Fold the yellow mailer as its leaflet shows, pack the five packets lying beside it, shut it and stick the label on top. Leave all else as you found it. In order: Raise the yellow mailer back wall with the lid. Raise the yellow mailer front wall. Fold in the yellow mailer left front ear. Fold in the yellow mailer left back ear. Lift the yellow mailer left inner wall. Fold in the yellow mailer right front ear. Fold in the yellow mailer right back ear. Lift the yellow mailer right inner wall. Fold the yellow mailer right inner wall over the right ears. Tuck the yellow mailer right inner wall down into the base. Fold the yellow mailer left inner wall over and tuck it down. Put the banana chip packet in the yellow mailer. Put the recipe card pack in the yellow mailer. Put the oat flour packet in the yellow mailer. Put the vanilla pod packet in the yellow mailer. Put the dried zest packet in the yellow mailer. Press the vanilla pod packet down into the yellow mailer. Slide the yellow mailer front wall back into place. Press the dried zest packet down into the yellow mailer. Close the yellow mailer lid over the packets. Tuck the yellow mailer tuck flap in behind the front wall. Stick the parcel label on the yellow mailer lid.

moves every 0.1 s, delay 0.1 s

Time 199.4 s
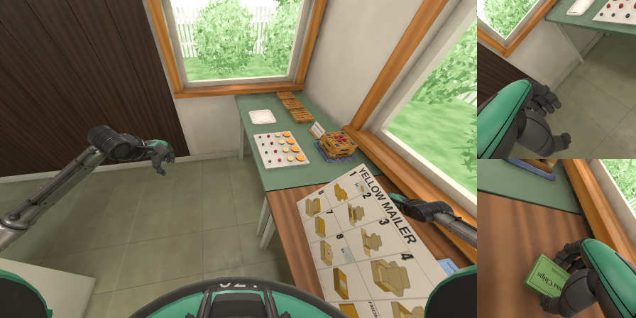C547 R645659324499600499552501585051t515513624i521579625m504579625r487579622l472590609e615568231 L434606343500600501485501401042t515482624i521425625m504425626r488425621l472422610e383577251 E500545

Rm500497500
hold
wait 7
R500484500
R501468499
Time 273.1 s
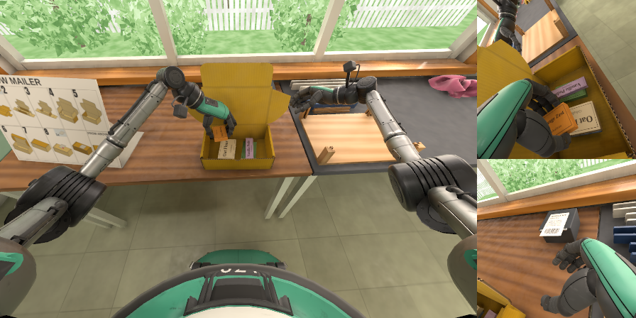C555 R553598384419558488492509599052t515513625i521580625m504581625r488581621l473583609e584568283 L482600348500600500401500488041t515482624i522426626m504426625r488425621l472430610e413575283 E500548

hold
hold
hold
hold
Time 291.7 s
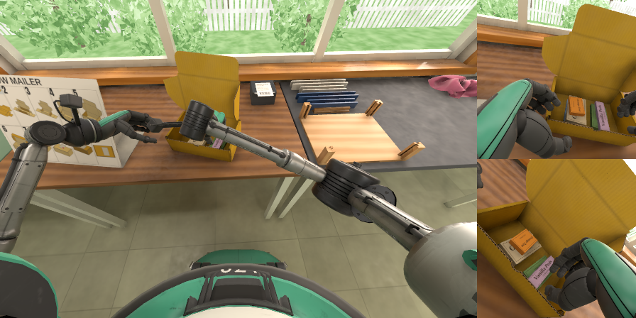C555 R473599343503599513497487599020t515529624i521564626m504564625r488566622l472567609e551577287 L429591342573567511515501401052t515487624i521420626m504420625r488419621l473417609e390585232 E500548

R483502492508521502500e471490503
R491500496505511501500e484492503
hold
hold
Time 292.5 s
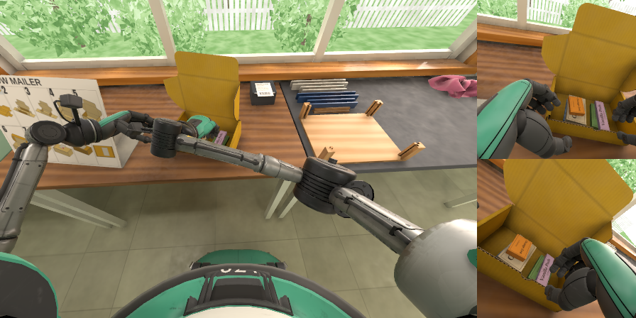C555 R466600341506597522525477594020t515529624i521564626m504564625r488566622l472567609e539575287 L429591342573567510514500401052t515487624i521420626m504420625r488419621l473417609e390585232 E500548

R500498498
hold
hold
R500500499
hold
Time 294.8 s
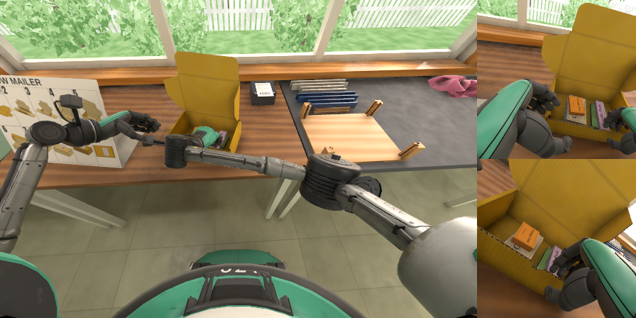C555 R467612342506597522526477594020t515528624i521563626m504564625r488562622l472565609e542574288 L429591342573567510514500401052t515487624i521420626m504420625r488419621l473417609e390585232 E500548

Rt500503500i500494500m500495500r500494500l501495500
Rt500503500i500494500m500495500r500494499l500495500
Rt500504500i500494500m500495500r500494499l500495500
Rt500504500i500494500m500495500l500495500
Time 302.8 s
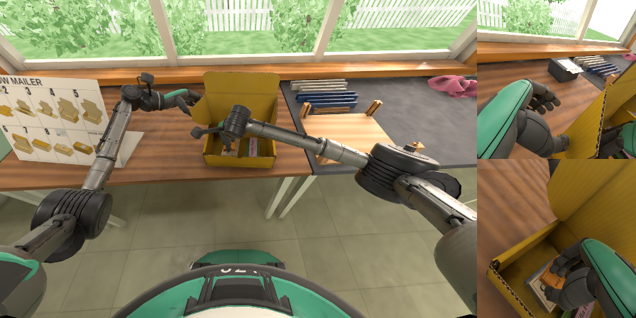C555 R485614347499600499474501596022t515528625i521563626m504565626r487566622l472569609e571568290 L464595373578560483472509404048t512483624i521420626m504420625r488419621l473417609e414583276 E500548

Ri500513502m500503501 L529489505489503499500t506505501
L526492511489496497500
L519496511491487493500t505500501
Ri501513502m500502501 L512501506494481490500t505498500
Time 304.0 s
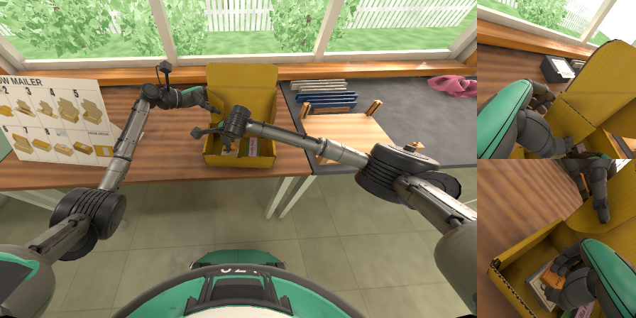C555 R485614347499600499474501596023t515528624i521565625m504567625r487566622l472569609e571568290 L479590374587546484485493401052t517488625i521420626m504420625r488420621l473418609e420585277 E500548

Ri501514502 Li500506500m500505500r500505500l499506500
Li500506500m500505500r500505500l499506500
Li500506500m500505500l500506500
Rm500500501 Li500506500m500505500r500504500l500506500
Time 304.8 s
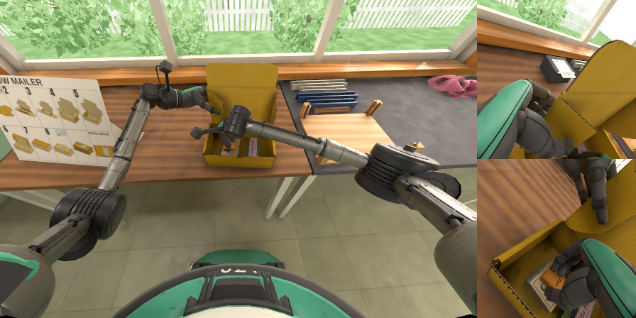C555 R485614347499600499474501596023t515528624i521567625m504566625r487566622l472569609e571568290 L479590374587546484485493401041t516491625i521435626m504433625r488432621l472433609e420585277 E500548

Li500507500m500505500r500504500l500504500
Li500507500m500505500r500504500l500504500
Ri501512502 Li500507500m500505500r500504500l500504500
Li500506499m500505500r500504500l500504500
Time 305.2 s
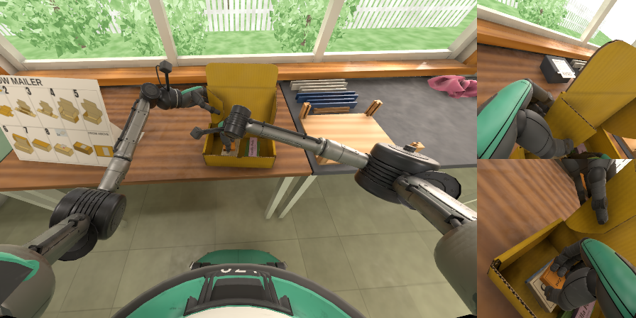C555 R485614347499600499473501596023t515528624i521567625m504566625r487566622l472569609e571568290 L479590374587546484485493401034t515491625i521444626m504440625r488436621l472439609e420585277 E500548

Ri501511502m501500501 Lm500505500r500504500l500504500
Lm500505500r500504500l500504500
Lm500505500r500504500l500504500
Lt500480498i499507497m500502498r500508500l500507500
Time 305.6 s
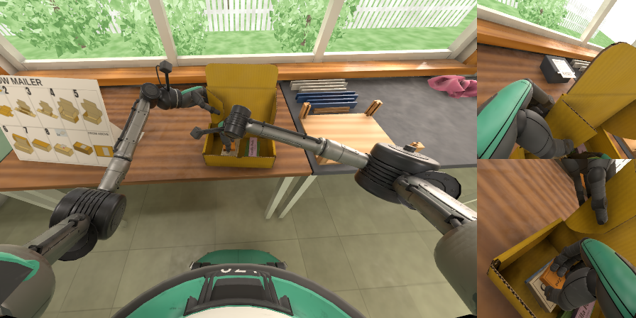C555 R485614347499600499474501596023t515528624i521567625m504565625r487566622l472569609e571568290 L479590374587546484485493401029t515491625i521448626m504446625r488441621l472444609e420585277 E500548

Lt502463492i498515493m500505496r500510500
Ri500510503 Lt504451484i498523488m501508494
Rm499501501 Li499524487m501508496
Ri500510502m499501500 Lt503470488i499526485m501509497r501505498
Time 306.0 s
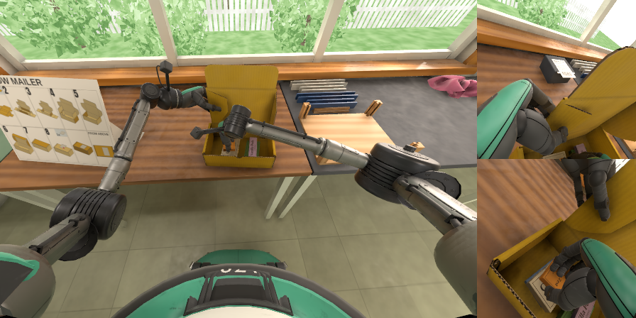C555 R485614347499600499474501596023t515528624i521567626m505565626r487566622l472569609e571568290 L479590374587546484485493401004t515470622i518453624m504451622r487451622l472450609e420585277 E500548

Lt502478492i498523488m500508498
Rm500501500 Lt502478492i498521488
Lt502476491i497520489
Li497519490
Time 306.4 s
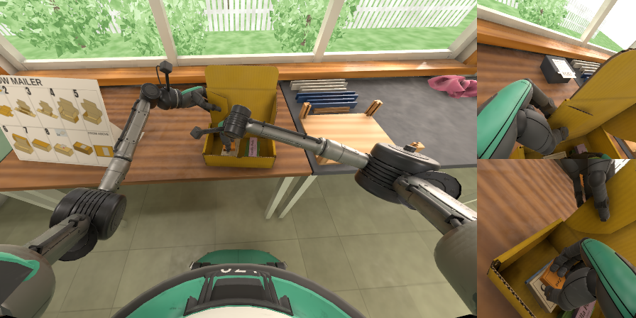C555 R485614347499600499474501596023t515528624i521566626m504566625r487566622l472569609e571568290 L479590374587546484485493401003t516472623i521455624m505454623r488453621l472451609e420585277 E500548

Rm500501500
Ri500510501 Lt502473490
L500502502t502474491i497517490
Rm500501500 L499502503
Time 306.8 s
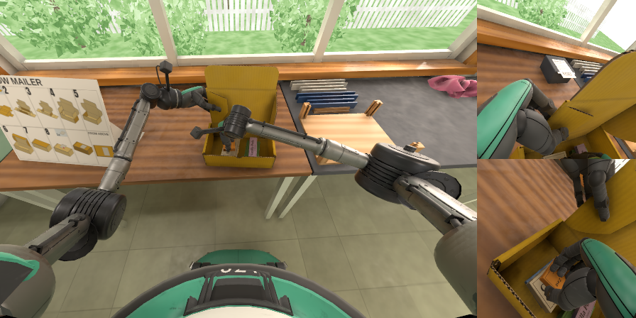C555 R485614347499600499474501596023t515528624i521566626m504566625r487566622l472569609e571568290 L479590374587546484485493401003t516473623i521456624m504454623r488453621l472451609e420585277 E500548

Ri500509502
Li497518490m500506496
Ri500508502 Li497517490
Lt501477493i497515492m501505497r500502499
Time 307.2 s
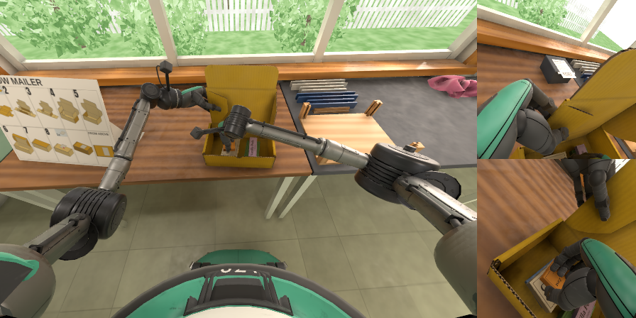C555 R485614347499600499474501596024t515528624i521567625m504566625r487566622l472569609e571568290 L479590375587546484485493401003t516473623i521455624m504454623r488454621l472451609e420585277 E500548

L498502500t500489498i499507497m502502499r500501500
L497502498t500501500i500499500m501500500r500499500
L495502497m500499500l500499500
Ri501507503 L494501497t500501499i500498500m500498500r500498499l500498500
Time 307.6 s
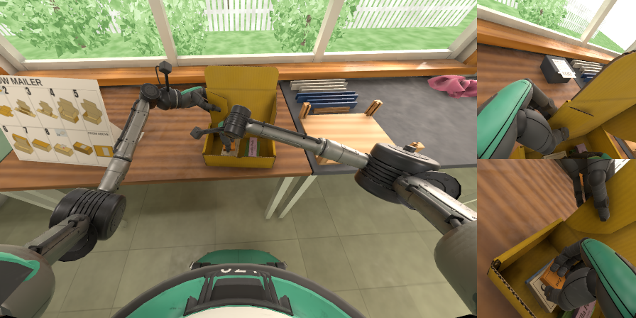C555 R485614347499600499473501596023t515528624i521567625m504566625r487566622l472569609e571568290 L478590374587546484485493401005t516474624i521455624m504453623r488453622l472451609e420585277 E500548

L495500497t500501500i501493502m500498500r500498500l500497500
Rm500500501 L495500497t500502500i501492502m500496500r500496500l500495500
Rm500499500 L489501498t500506500i501479501m499481502r499486500l499487500
Ri500509501 L480501500t500510500i500471497m500475500r500478500l499482501
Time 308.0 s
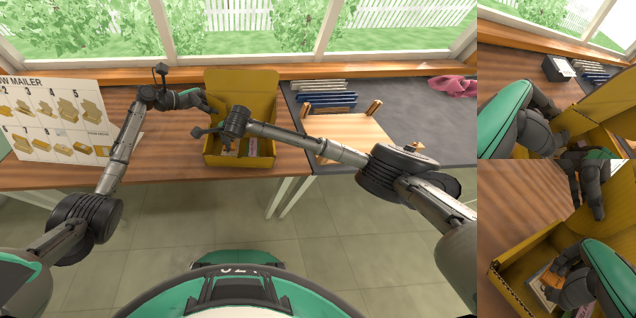C555 R485614347499600499474500596023t515528624i521565626m504567625r487566622l472569609e571568290 L476590372587546484485493401013t516478624i521451625m504449624r487448622l473447609e418586275 E500548

L472500502t500515500i500467496m500473500r502471498l500481501
L468501503t500510501i499482499m501487500r501483499l500486501
L464501503t499502501i499497502m500496501r500494500l501490499
L462501503t499496500m500502501r499502501
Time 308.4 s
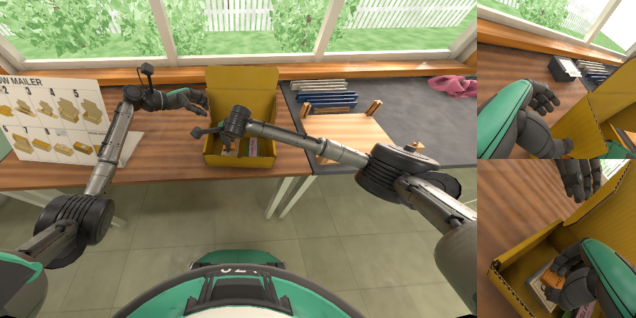C555 R485614347499600499474500596023t515528624i521566626m504566625r487566622l472569609e571568290 L465590372587546484485493401058t516492624i522418623m504421625r488420621l472426610e414585274 E500548

Ri501508501 L471501503t500494500i500504501
L488501502t500494500i500502500
Lt500495500
hold
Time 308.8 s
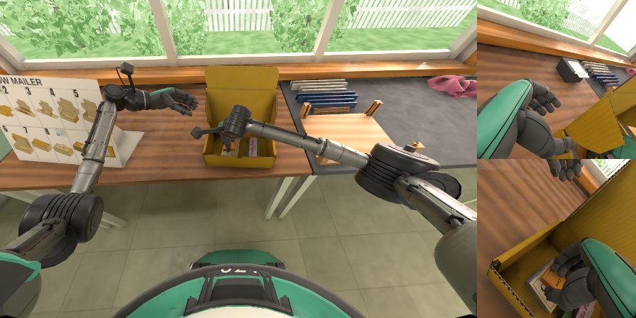C555 R485614347499600499474501596023t515528624i521566625m504565625r487566622l472569609e571568290 L454590372587546484485493401049t515487625i521422625m504423626r487422622l473421609e410583274 E500548

Ri500507502
hold
Rm500501501 L503495501501500502500t500504500i500496500m500496500r500496500l500496500
R502513498499500498500 L513477497502501508500t500509500i500490500m500490500r500490500l500490500
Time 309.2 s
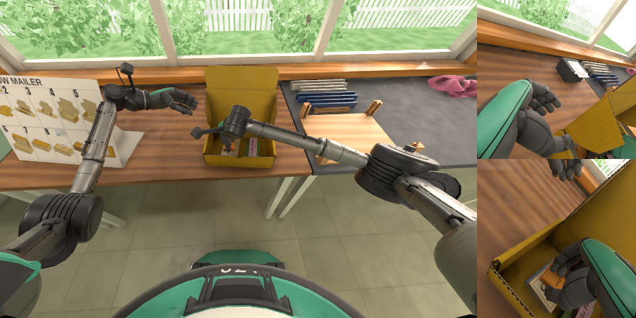C555 R485614347499600499474501596023t515528624i521566625m504565625r487566622l472569609e571568290 L454590372587547484485493401046t515484624i521423625m504423626r487422622l473421609e410583274 E500548

R503513498500500499500 L523460495504501513500t500514500i500485500m500485500r500486500l500487499
R503513498501500499500 L531456497504501513500t500517500i500483500m500483500r500484500l500486497
R503513498501500499500m500502501 L536459501503501510500t500518499i500484500m500483500r500484500l500487495
R502514499501501499500 L539463505502501508500t500515498m500486499r500486500
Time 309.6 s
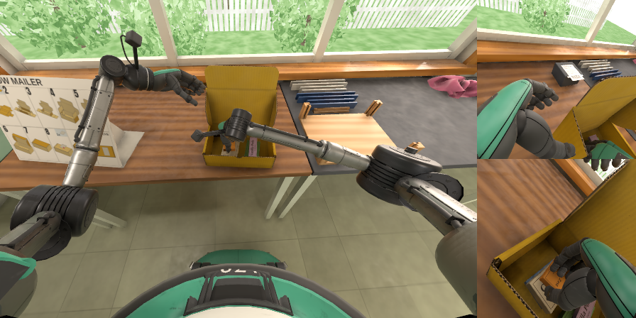C555 R485614347498600503473496596023t515528624i521566625m504565625r487566622l472569609e572569289 L465574370578561486485496401081t515501625i521404626m504405626r487405622l473405607e409580277 E500548

R502514499501501499500i500506502 L541465508502500508500i500493498r500491500l499493496
R503513499500500499500 L542466510503500508500
R503513499500500499500 L543467511503501509500
R503514499501501499500 L543470513503501511500
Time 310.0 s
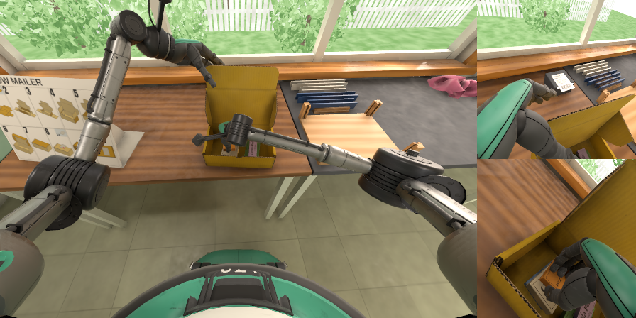C555 R485614347497600508473492596023t515528624i521566626m504565625r487566622l472569609e573569288 L483559373570571488485498401096t515512623i521398625m504394625r487393622l472396602e415571288 E500548

R503514499501501499500 L544471515504500513500l500501501
R503514499501500499500 L545472518506501516500
R502514499501500499500 L544476520507501520500l500499500
R502514499500501499500 L538483521509501526500
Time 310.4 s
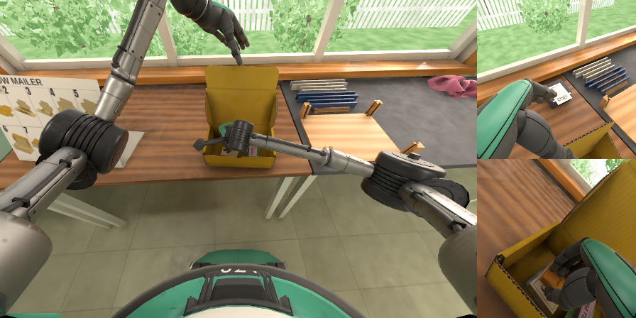C555 R485615347495599514474486595023t515528624i521566626m504566625r487566622l472569609e574571287 L502546379553585492483502402096t515512623i521398626m504394625r487393622l472397603e429555300 E500548

R503514499500501499500i501506502 L528490521510502531500
R503514500501500499500 L515499520510502532500e535455503
R502514500500500499500i501505501 L505507516509501528500e522467499
L499517510506500516500e505487500
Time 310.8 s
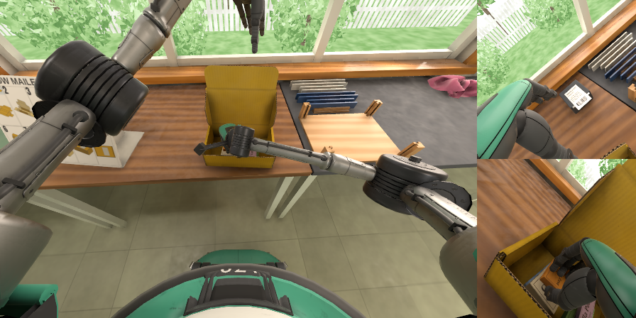C555 R485615346494598518474481595024t515528624i521567626m504566625r487566622l472569609e575572286 L511543386516599503478506403096t515513623i521398626m504394625r487393622l472396603e447534304 E500548

R502513501498501498500 L498524505502500505500e494503501
Ri500504501 L498527503499500501500e493511500
R502513500i500504501 L499524502e495511501
R502513500 L500514501
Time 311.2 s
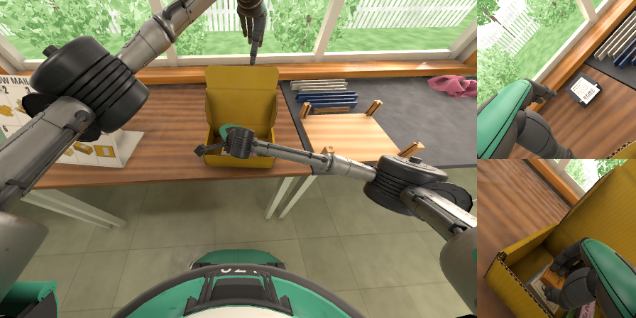C555 R485615346494598519474480595023t515528624i521567626m504566625r487566622l472569609e576572285 L511553388502600507477507403096t515512623i521398626m504394625r487393622l472396603e448532304 E500548

L500505501
Ri500503501
hold
Ri500503500
Rm500500501
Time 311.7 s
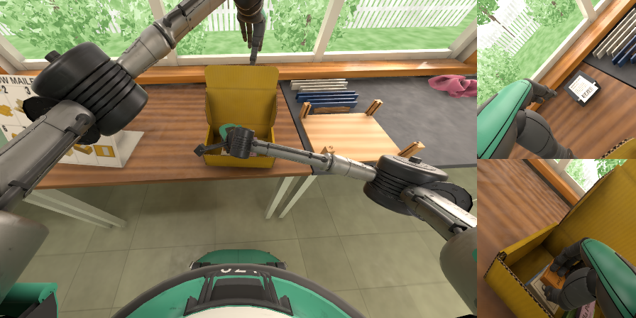C555 R485615346494598519474480594024t515528624i521567626m504566625r487566622l472569609e576572286 L511555388502600507477507403096t515513623i521398626m504394625r487393622l472396603e446534304 E500548

L500502503
Ri500502501
hold
hold
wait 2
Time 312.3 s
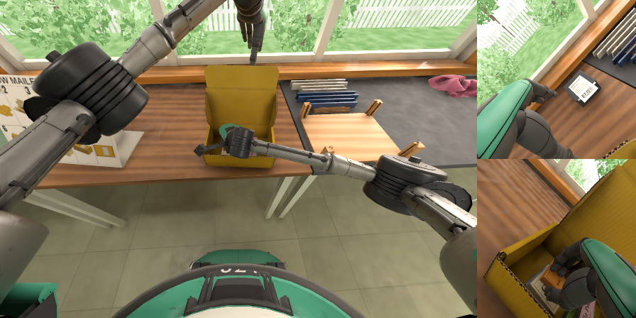C555 R485615346494598519474480594023t515528624i521566626m504566625r487566622l472569609e575572286 L511555388502600507477507403096t515513623i521398626m504394625r487393622l472396603e447534304 E500548

Ri499502501
hold
Ri499501501
hold
Ri500501500
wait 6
Rm500501502
hold
Ri500500501
hold
Rm500502502
hold
L499502494
L499502481
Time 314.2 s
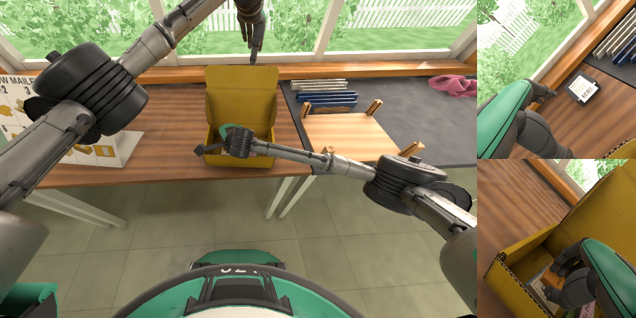C555 R485615346494598519474480594023t515528624i521566626m504565625r487566622l472569609e575572286 L511555387502600507477507403096t515512623i521398625m504394625r487393622l472396603e447534304 E500548

L498504473501500499500
L498505471
Ri500500499 L498507470501500500500
L499509471501500500500
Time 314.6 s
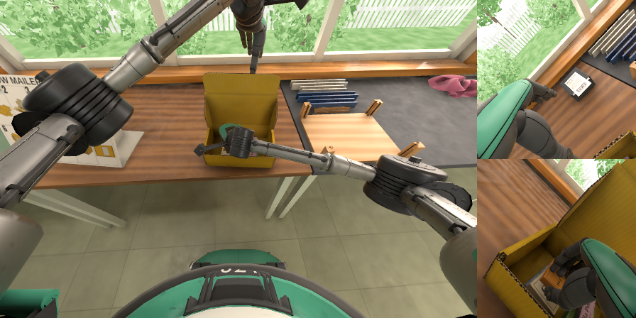C555 R485615346494598519474480594023t515528624i521566626m504565625r487566622l472569609e576572286 L510556375503600509477510403096t515511623i521398625m504394625r487393622l472396603e438539304 E500548

L499511472501500500500
Rm500503502 L499513472
Ri500500501 L498515473501500500500t501502500
L499516474
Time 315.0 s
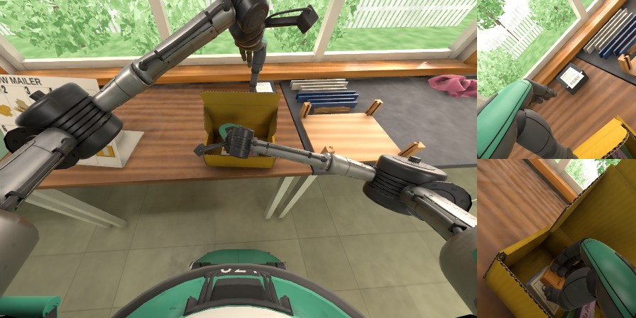C555 R485615346494598519474480595023t515528624i521566625m504565625r487566622l472569609e575572285 L509560362503599512477512403096t514511623i521398625m504394625r487393622l472396603e430546302 E500548

L499512481500501500500e489507496
L500506493500501500500
Ri500499500m500503502 L500502500t501503499
hold
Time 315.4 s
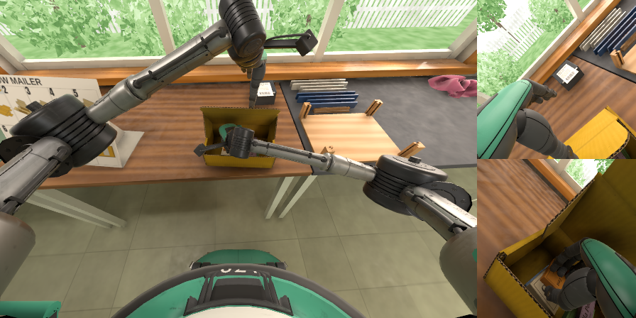C555 R485615346494598519474480595023t515528624i521566625m504566625r487566622l472569609e575572286 L509564356503599514477514404096t515511623i521398625m504394625r487393622l472396603e425549301 E500548

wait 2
R502508499m500503503 Lt500503499
R501504500e499496502
R501500500i500498500 Lt500503499
R500497500i500499500
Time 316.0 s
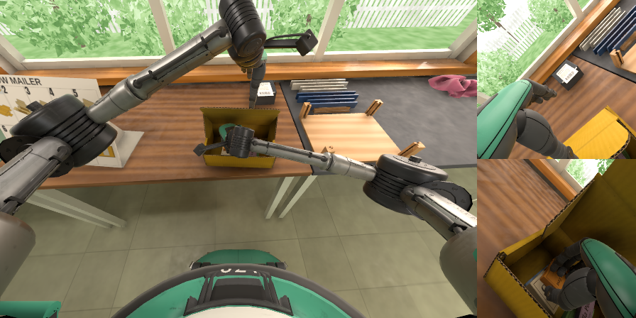C555 R485615346495598518474481595023t515528624i521566626m504566626r487566622l472569609e575571286 L509564356503599513477514404096t515512623i521398625m504394625r487393622l472396603e425549300 E500548

R500497500
Ri500501500m500501499
Rm500498498
hold
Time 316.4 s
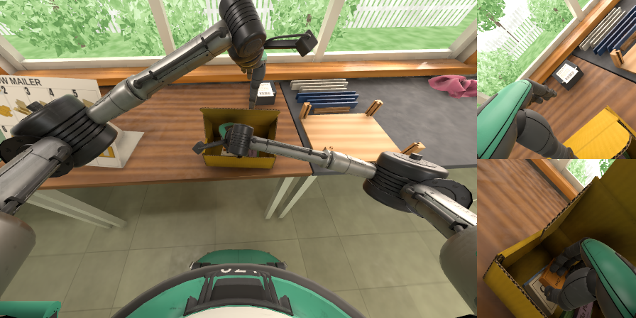C555 R485614346496598517474482595024t515528624i521566626m504568627r487566622l472569609e575570286 L509564356503599513477513404096t516513623i521398625m504394625r487393622l472396603e425549300 E500548

R500499499501500500500m500498499
R501492496507500502500 Lt499501500
R502485491513499504500
R503481486514499504500 Lt499500500
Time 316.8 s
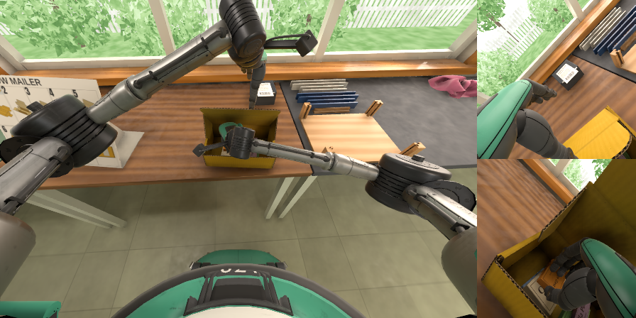C555 R485611345494597524475475594023t515528624i521566626m504566626r487566622l472569609e576571285 L509565355503599513477513404096t515513623i521398625m504394625r487393622l472396603e426549300 E500548

R504479482513499504500
R509479477509498503500e520497491
R514480473503495500500
R517487472493487496500
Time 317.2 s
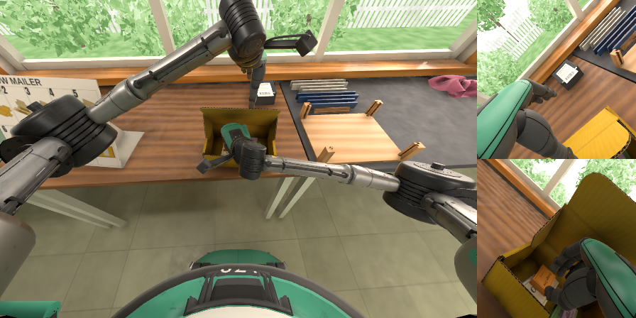C555 R488602337488591539474459588023t515528624i521566626m504566626r487566622l472569609e584571281 L509564356503599513477513404096t515513623i521398625m504394625r487393622l472396603e425549300 E500548

R519494471484480493500
R522496471479478491500 Lt500500499
R525495471477478492500
R531494472475478493500
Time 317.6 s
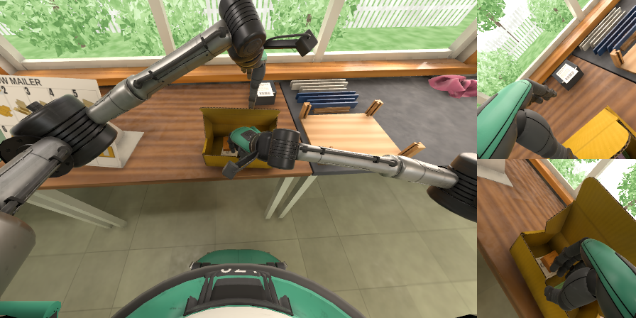C555 R497600323491599514447483583023t515528624i521566626m504566626r487566622l472569609e597561277 L509564355503599513477513404096t515512623i521398625m504394625r487393622l472396603e425549300 E500548

R537492474475479494500
R546490480475482496500 Lt500500501
R552489486475486498500 Lt501499501
R556488498479490501500 Lt501498501
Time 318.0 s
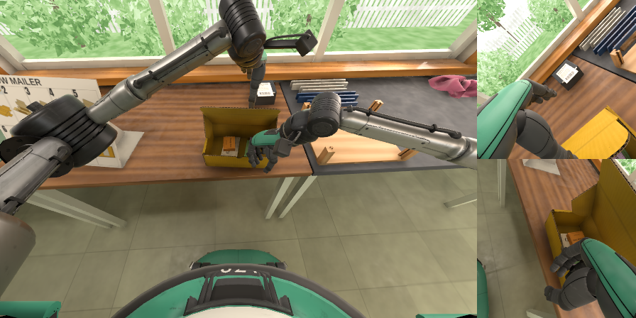C555 R515597311499597477425515565023t515528624i521566626m504566626r487566622l472569609e608549271 L509564356503599513477513404096t515511623i521398625m504394625r487393622l472396603e425549300 E500548

R556489509485494503500 Lt501498500
R553491522491498503500
R548494532497501503500e506492492
R540498542503502503500
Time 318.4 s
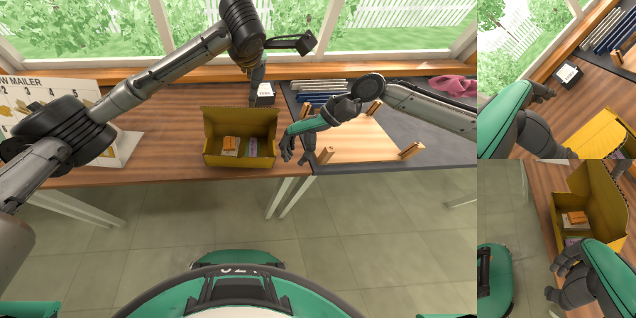C555 R538592317497592460420523556023t515528624i521566626m504566626r487566622l472569609e615544262 L509564356503599513477514404096t515508624i521398625m504394625r487393622l472396603e425549300 E500548

R531501548509502503500
R520505552513501502500 L499503495t501500500
R511508554516500500500 L499507490501500499500
R503511554518498499500 L499509488
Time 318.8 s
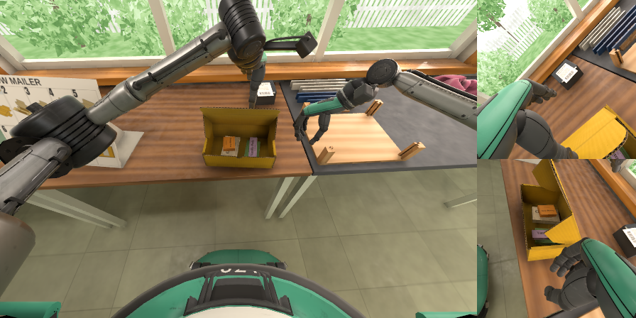C555 R549594338493596473421511560023t515528624i521566626m504566626r487566622l472569609e614544264 L509565354504599513477514404096t515508624i521397625m504394625r487393622l472396603e425550300 E500548

R496514554518497498500e482509523 L499508488501500500500
R489518552518495497500e478508526 L500509489
R482520549517493497500e473512527 L500510489501500500500
R476524541510491500500 L499509489
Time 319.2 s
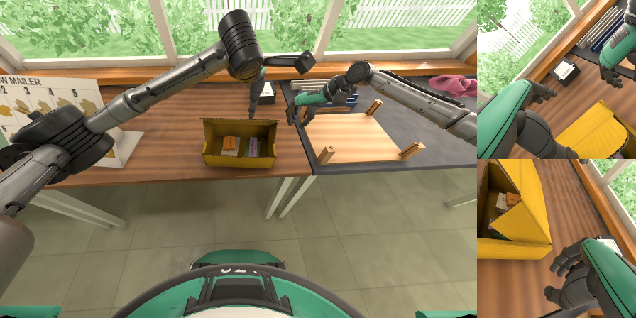C555 R548601362497600498418499557023t515528624i521566626m504566626r487566622l472569609e606548274 L509569349504599515477515404096t515507624i521397625m504394625r487393622l472396603e423553298 E500548

R473526530504489503500 L499509490
R481516516502492503500 L500506494
R493506505
R499500500
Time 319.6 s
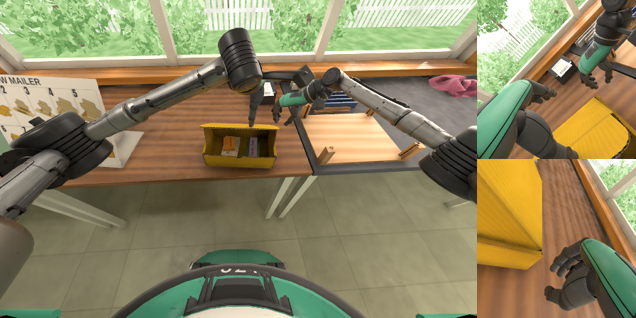C555 R540609373494600503411493546023t515528624i521566626m504566626r487566622l472569609e592554284 L508572346504599515477516404096t516507624i521397625m504394625r487393622l472396603e421555297 E500548

hold
hold
hold
hold
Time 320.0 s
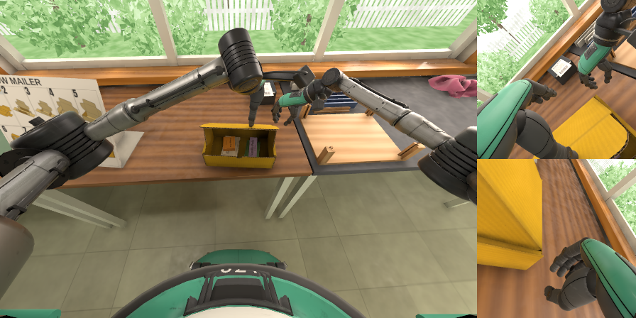C555 R539609374494600504412493546023t515528624i521566626m504566626r487566622l472569609e592555285 L508572346504599515477516404096t516507624i521397625m504394625r487393622l472396603e421555297 E500548

L499498498
Lt500501499
L500499499
hold
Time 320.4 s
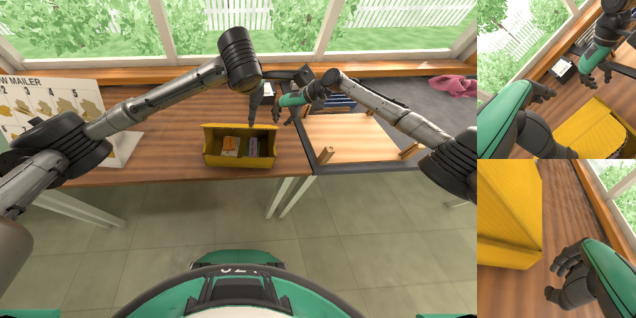C555 R539609373494600504412493546023t515528624i521566626m504566626r487566622l472569609e592555285 L508572346504599515477516404096t516507623i521397625m504394625r487393622l472396603e421555297 E500548

hold
hold
hold
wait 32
Rt500497500i500503500m500504500r500504500l500503500 L499510493502500500500
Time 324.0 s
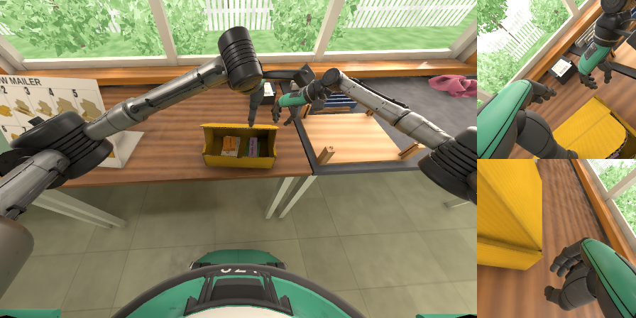C555 R539609373494600504412493546023t515528624i521566626m504566626r487566622l472569609e592555285 L508572346504599515477516404096t516507623i521396625m504394625r487393622l472396603e421555297 E500548

Rt500491500i500509500m500509500r500510500l500509500 L499521486
Rt500486500i500514500m500514500r500514500l500514500 L499526483502500499500
Rt500483500i500517500m500516500r500516500l500516500 L499526484502500499500
Rt500482500i500517500m500517500r500516500l500516498 L499527486502500500500e492511492
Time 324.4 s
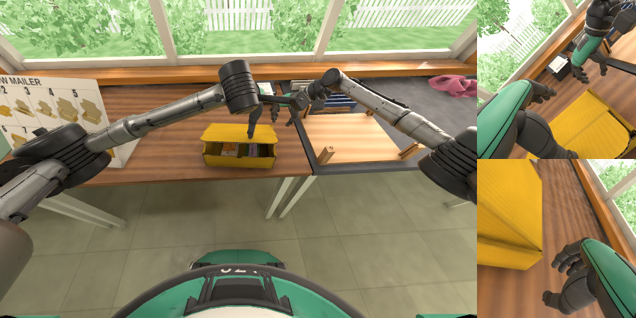C555 R539609373494600504412493546045t515517625i521577626m504577626r487578622l472580610e592555285 L508580340505598518477519404096t516508623i521396625m504394625r487393622l472396603e419559295 E500548

R498500500t500482500i500517500m500518500r500518500l500515496 L500528488502500500500e493510492
R491503498t500482499i500514500m500518499r500515499l500514494 L500528490502500500500e494512492
R483505497t500485498i500514498m500516499r500512499l500511495 L499528491502500500500e495513491
R478506497r500509500l500507496 L499529493502500499500e495512491
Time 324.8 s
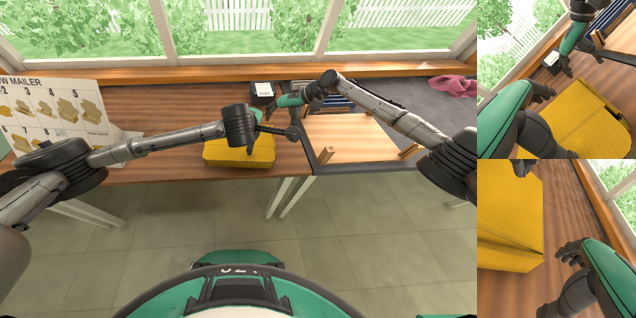C555 R537610373494600503411493546089t515495624i521599626m504600625r487598622l472600605e591555285 L508592336505598521477521405096t516508623i521396625m504394625r487393622l472396603e416564291 E500548

R477505497m500504500r500506500 L500527495502500499500
R478506496i500502500r500504500 L500517497
R479505496 L500505499501500500500t500501500
R481505493l500499501
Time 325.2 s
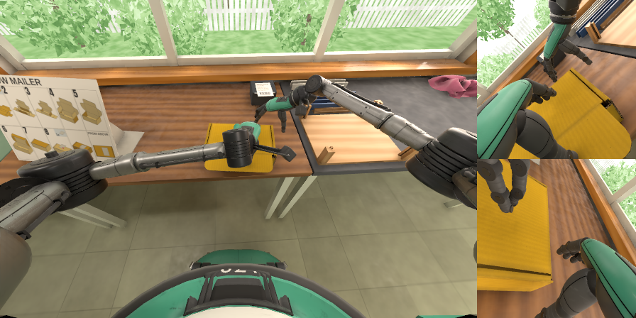C555 R527612372494600503412493546096t515488623i521606624m504606625r487606622l472605602e589557286 L508601334506597523477523405096t516507623i521396625m504394625r487393622l472396603e415569288 E500548

R485504491 L500500500
R491502494l500500501
hold
hold
